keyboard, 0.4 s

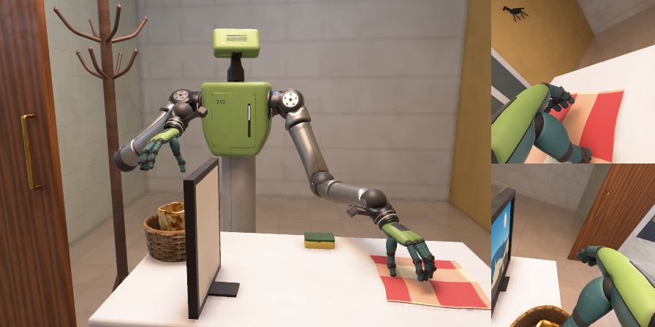R -231 230 1094, 11 93 -36, -54 -25 -80, 96, tips 15 -21 118, 21 115 119, 4 115 120, -12 116 116, -28 112 97. L 415 475 920, 5 94 -33, -43 32 84, 79, tips 14 -1 124, 21 -95 125, 4 -95 125, -12 -95 121, -28 -96 107. Camera 1305, 0 19 98, 100 1 0

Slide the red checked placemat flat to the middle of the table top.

L> a54 w9 z3
